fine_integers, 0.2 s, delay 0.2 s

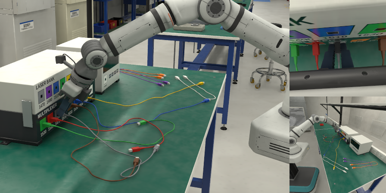R 634 558 67, 46 20 -87, 40 -92 0, 11. Base. Camera -304 1319 521, 59 -74 -32, -78 -63 3
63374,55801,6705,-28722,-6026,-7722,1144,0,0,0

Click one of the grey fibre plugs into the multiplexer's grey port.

63255,55682,6785,-28770,-6034,-7664,2844,-8,0,0
